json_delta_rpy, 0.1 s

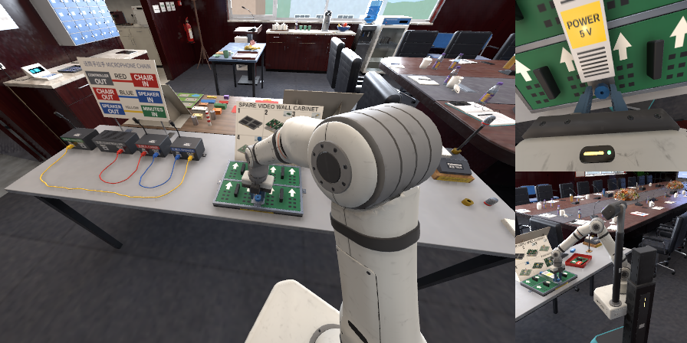R 335 430 854, 0 1 -100, 32 -95 -1, 32. Base. Camera -9 196 1428, 58 39 -71, 56 -83 0

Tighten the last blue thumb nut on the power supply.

{"arm": {"rotation": {"roll": 0.2, "pitch": -0.2, "yaw": 13.0}}}
